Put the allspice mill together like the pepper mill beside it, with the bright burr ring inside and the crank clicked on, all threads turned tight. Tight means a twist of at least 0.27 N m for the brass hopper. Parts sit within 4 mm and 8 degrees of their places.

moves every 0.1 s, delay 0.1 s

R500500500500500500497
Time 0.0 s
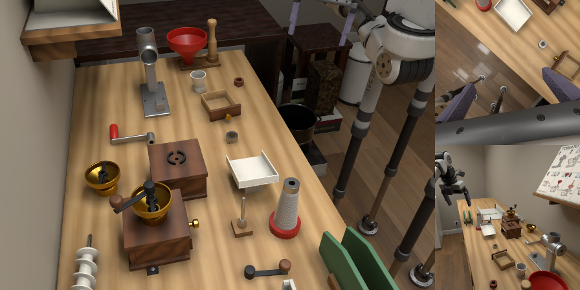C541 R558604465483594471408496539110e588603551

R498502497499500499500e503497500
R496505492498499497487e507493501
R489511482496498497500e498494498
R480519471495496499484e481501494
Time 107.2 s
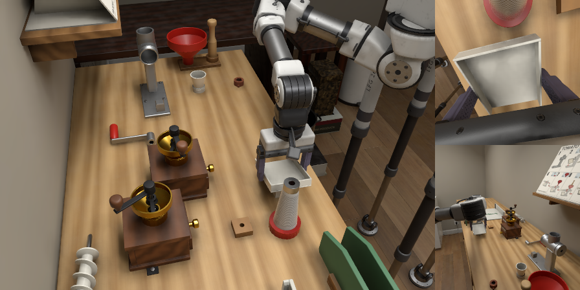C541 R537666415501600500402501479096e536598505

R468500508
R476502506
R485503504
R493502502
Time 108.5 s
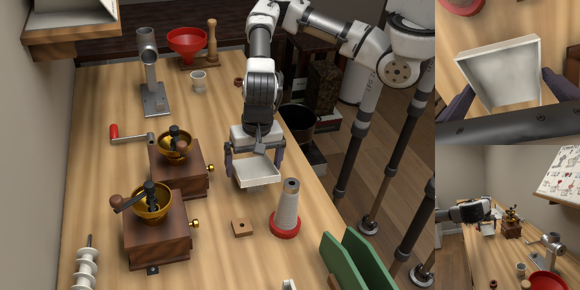C541 R522666419501600500402501478110e536600508

R500469500
R501463500497502500500
R504460500491508500500
R507459500484513500500
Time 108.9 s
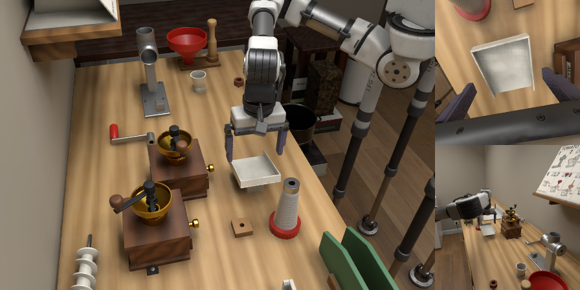C541 R523652419501600496402500481110e538595509

R508457499479516500500
R509457499477518500500
R508460499479517500500
R506465500482515500500
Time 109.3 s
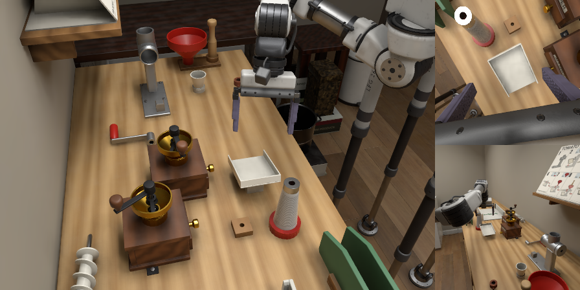C541 R526634419496594467400498507110e548595523

R504475500486511499500
R503484500491507499500
R502492499496503500500
hold
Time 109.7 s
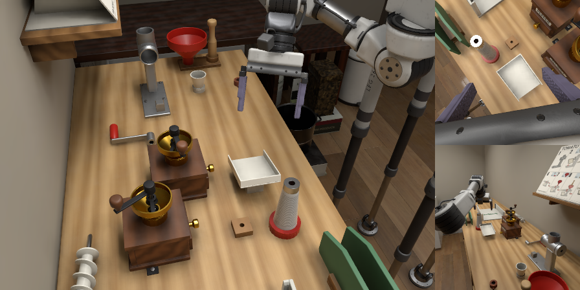C541 R528624419490587452402501521110e555598531

hold
hold
hold
hold
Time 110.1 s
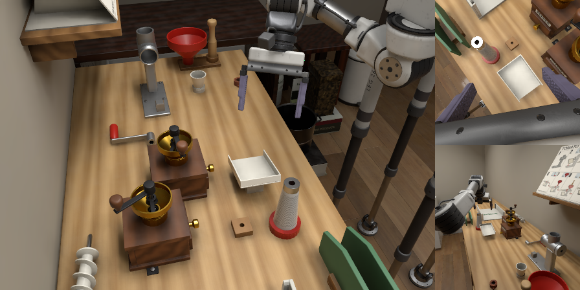C541 R528624418490587451402501521110e555598531

hold
hold
hold
hold
